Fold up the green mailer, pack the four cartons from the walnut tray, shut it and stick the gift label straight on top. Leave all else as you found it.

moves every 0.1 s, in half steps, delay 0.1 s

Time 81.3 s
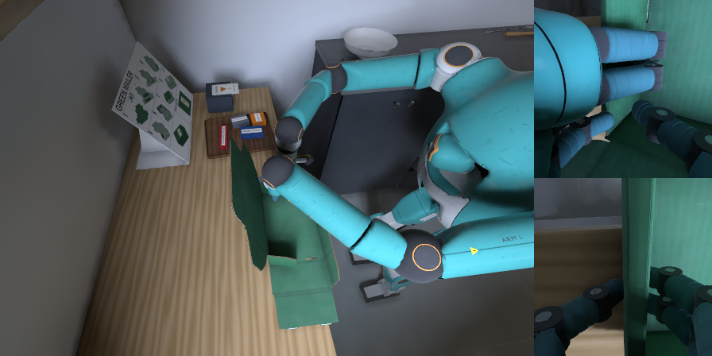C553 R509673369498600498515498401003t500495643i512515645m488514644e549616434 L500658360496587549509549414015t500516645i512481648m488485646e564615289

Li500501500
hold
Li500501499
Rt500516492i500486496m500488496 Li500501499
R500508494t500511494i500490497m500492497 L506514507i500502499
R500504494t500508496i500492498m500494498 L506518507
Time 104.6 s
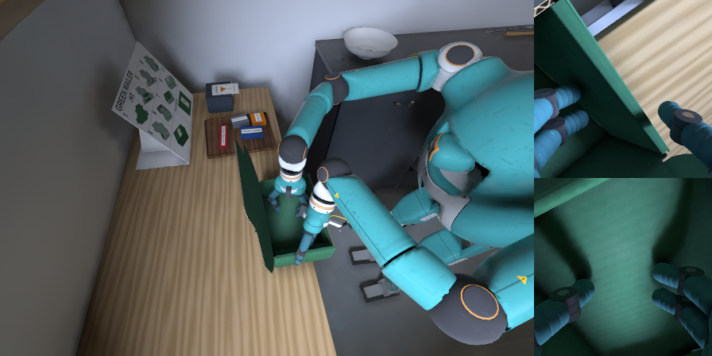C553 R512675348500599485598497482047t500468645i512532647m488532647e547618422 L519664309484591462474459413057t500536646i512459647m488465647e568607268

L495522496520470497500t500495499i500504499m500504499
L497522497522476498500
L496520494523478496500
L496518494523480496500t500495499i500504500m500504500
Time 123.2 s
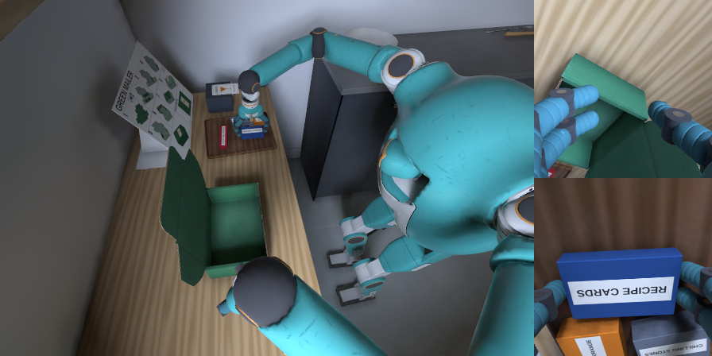C553 R480674437498599514401500487087t500446646i512550647m488550647e541607474 L486635280482596523422501437040t500529646i512472647m488472647e558602230

Rt500511500i500494500m500494500
Ri500493500m500493500
Rt500512500i500491500m500491500
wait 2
R500484500
R501462498
R498438493500490500500
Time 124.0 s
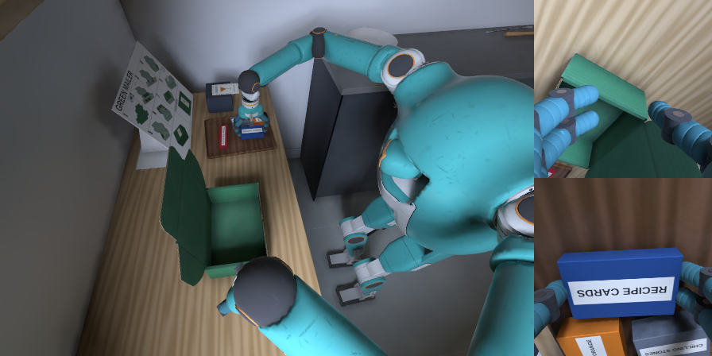C553 R480672437498599514401500487085t500447645i512550647m488550647e541605474 L486635280483596523422501437040t500529646i512472647m488472647e558602230

R496426483500476500500
R491424456500458500500
R484434428500442500500
R478454404500432500500e451498454
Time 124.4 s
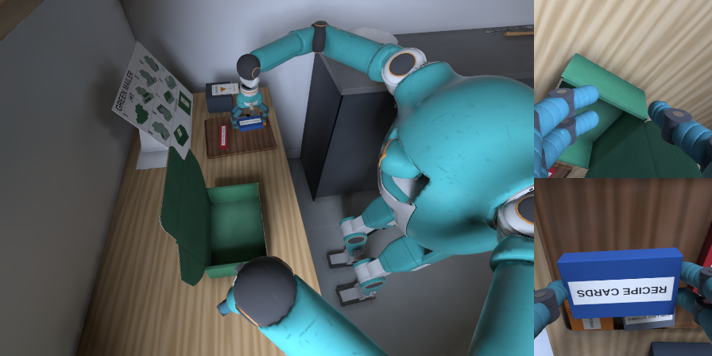C553 R479657430494599513406499465085t500447645i512550647m488550647e537601471 L486635280482596523422501437040t500529646i512472647m488472647e558602230

R474474392500428500500e444504443
R471488383500426500500e440512431
R470492376500426500500e439514422
R469492371500426500500e442510414
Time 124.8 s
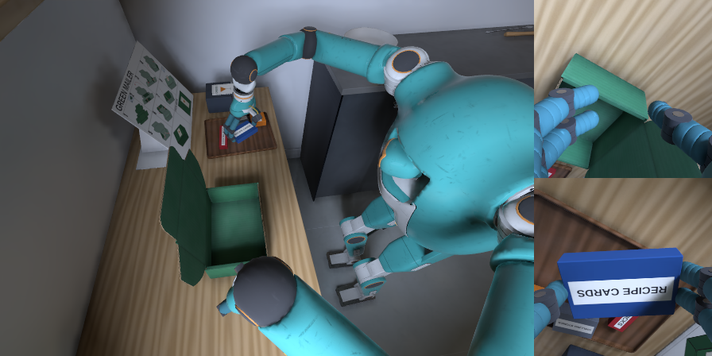C553 R473651406489599508438500421085t500447645i512550647m488550647e525603457 L486635280483596523422501437040t500529646i512472647m488472647e558602230

R470496369500428500500e447508408
R472496370499434502500e455504404
R475498371499444502500
R476498369499458502500
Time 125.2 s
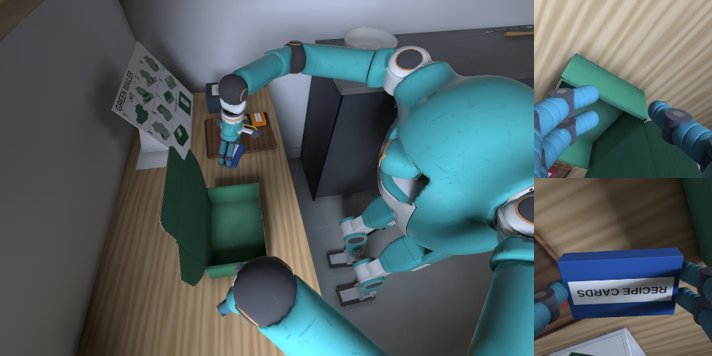C553 R466650378487599502485500401085t500447645i512550647m488550647e514604436 L486635280482596523422501437040t500529646i512472647m488472647e558601230

R479500368499470502500
R482498372499476502500
R488502383499478502500
R499518406500484500500
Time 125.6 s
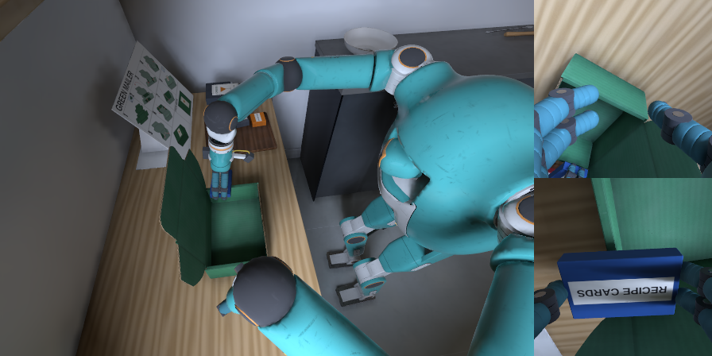C553 R462651347486599499510500400085t500447645i512550647m488550647e510603410 L486635279483596523422501437040t500529646i512472647m488472647e558601230

R506538427500492500500
R505564459
R501582485
R499582497e507536503
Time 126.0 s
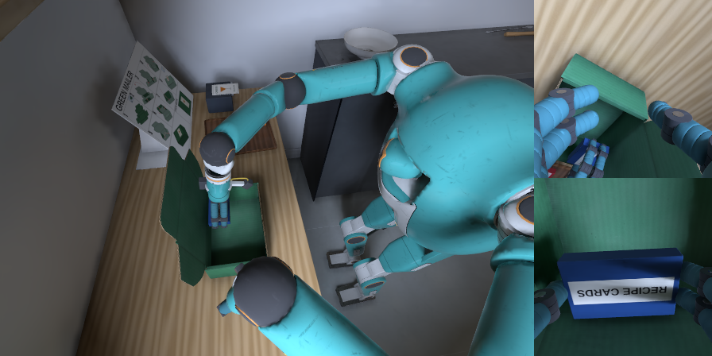C553 R463663337487599499513500401085t500447645i512550647m488550647e512609400 L486635280483596523422501437040t500529646i512472647m488472647e558601230

R500568500
R500546500
R500526500
R500510500
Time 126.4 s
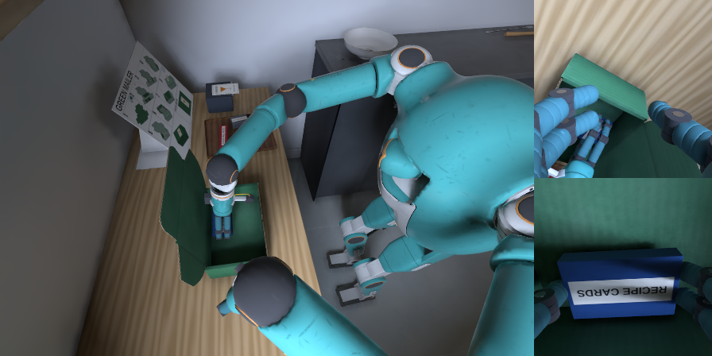C553 R463674337486599498513500401085t500447645i512550647m488550647e513614400 L486635280483596523422501437040t500529646i512472647m488472647e558601230

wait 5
R500498500
hold
hold
hold
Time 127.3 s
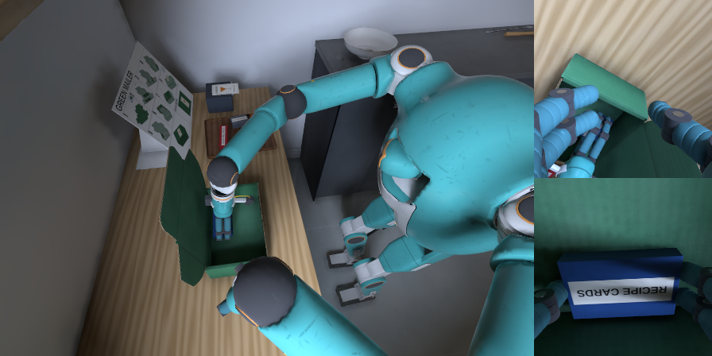C553 R463674337486599498513500401086t500447645i512550647m488550647e513614400 L486635280483596523422501437040t500529646i512472647m488472647e558601230

Rt500506500i500495500m500495500
Rt500501500i500500501m500500501
Rt500498500i500502500m500502500
Rt500497500i500503500m500503500
Rt500496500i500503500m500503500
Ri500503500m500503500
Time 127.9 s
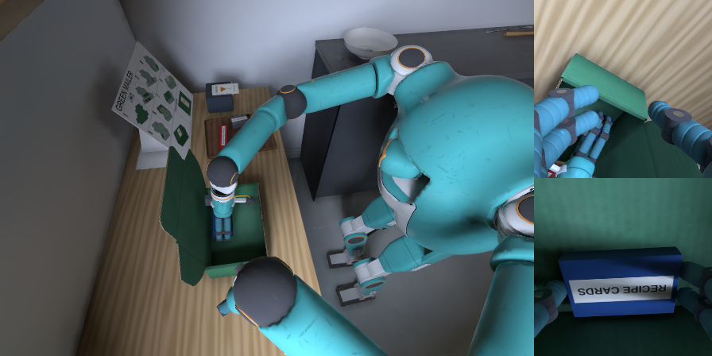C553 R463674337486599498513500401093t500444645i512553647m488553647e513614400 L486635280483596523422501437040t500529646i512472647m488472647e558601230

Ri500503500m500503500
hold
R500488500t500501500
R500464500
R500432504t500511500i500492500m500492500
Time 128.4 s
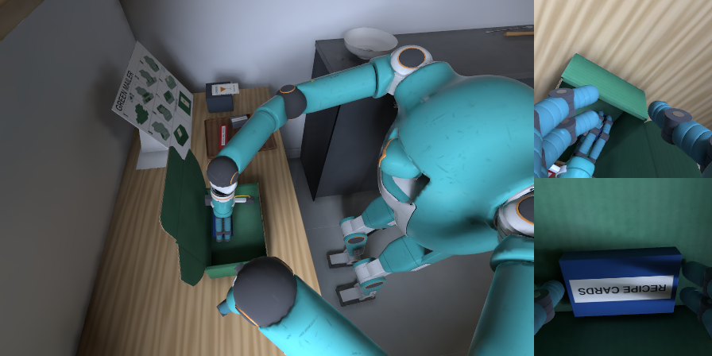C553 R463671337486599498513500401095t500443645i512555647m488555647e512612400 L486635280483596523422501437040t500529646i512472647m488472647e558602230

R504406512t500513500i500489500m500489500
R505404527500504500500i500489500m500489500
R509428546500512500500t500506500i500489500m500489500
R514456571500522500500t500503500i500488500m500488500
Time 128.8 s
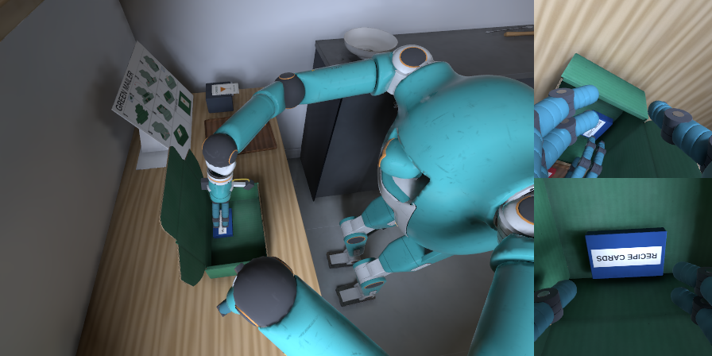C553 R463654341486599498511500401073t500455645i512545647m488545647e510604407 L486635279482596523422501437040t500529646i512472647m488472647e558601230

R519478597501530498500t500503500i500495500m500495500e503494595
R517488620501536498500t500506500i500495500m500495500e510496610
R515494632501538498500t500504500i500497500m500497500
R508496629500540500500t500505500
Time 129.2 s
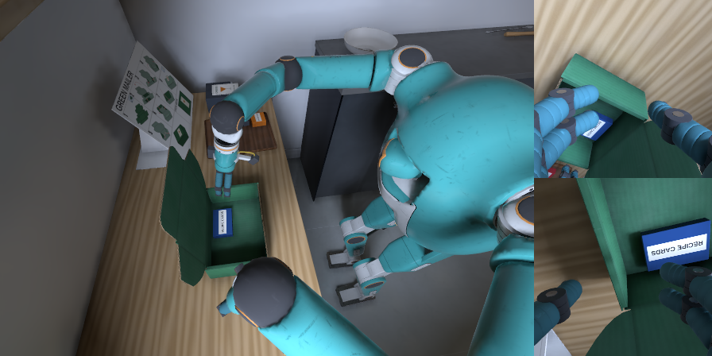C553 R467649367486599502484500401059t500460645i512536647m488536647e513604430 L486635280483596523422501437040t500529646i512472647m488472647e558602230

R496498620500548500500t500502500
R488502613501558498500t500505499i500496499m500496499
R483504609501566498500t500501500i500498500m500498500
R477506607501568498500t500505499i500496499m500496499
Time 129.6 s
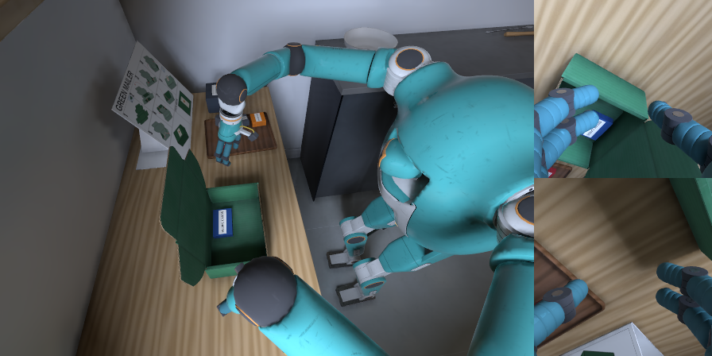C553 R466649389487599506451499413053t500464645i512534646m488534647e518604446 L486635280482596523422501437040t500529646i512472647m488472647e558602230

R475508606500570500500t500500501i500501500m500501500
R472510603500570500500e518492532
R466512603500570500500
R460514602500570500500
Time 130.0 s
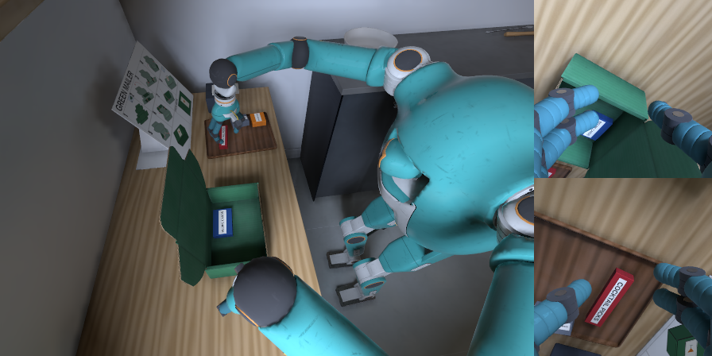C553 R461651412493599511414500449052t500465646i512533646m488533646e522603453 L486635280482596523422501437040t500529646i512472647m488472647e558601230

R454520600500570500500
R462516578500554500500
R482508538502524501500
R495500507502504501500
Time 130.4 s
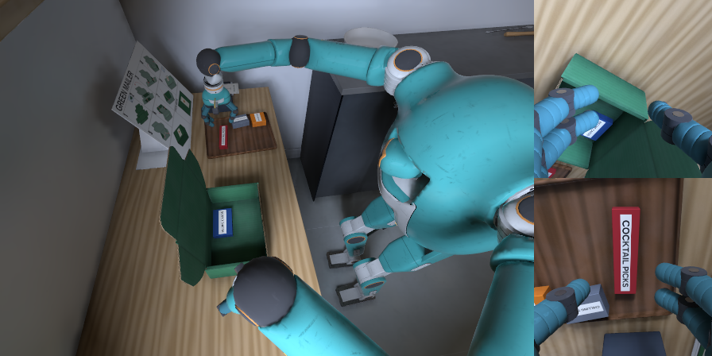C553 R453654430499599513400500491052t500464646i512534646m488534646e522604452 L486635280483596523422501437040t500529646i512472647m488472647e558601230

hold
hold
R500540500
R501576503
